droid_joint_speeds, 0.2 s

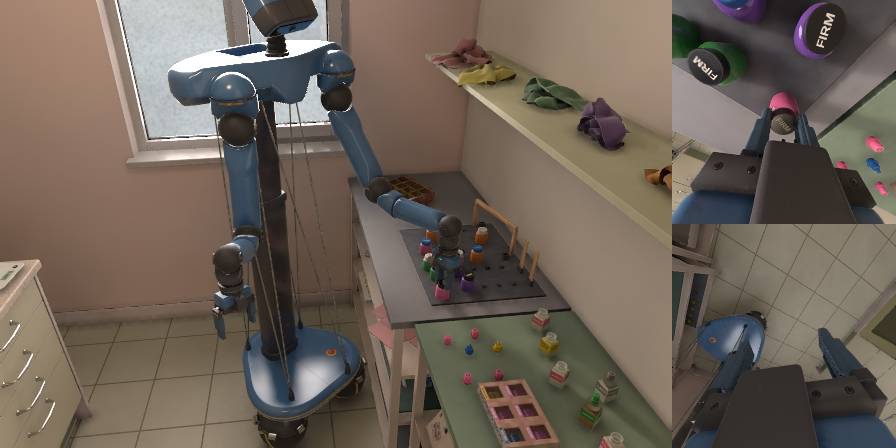R joints 45 1 116 0 -113 -45, 336 -470 992, 5 -5 -100, 0 -100 5, 94. L joints -3 30 63 0 -93 80, 612 185 926, 0 -1 -100, 97 -23 0, 35. Torso joints 800. Base. Camera 1309 -1026 1947, -61 61 -50, 71 70 -2

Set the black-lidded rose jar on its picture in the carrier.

[0.00, 0.00, 0.00, 0.00, 0.00, 0.00, 0.00, 0.00, -0.02, 0.04, -0.01, -0.03, 0.00, 1.00, 0.000, 0.000, 0.000, 0.00]
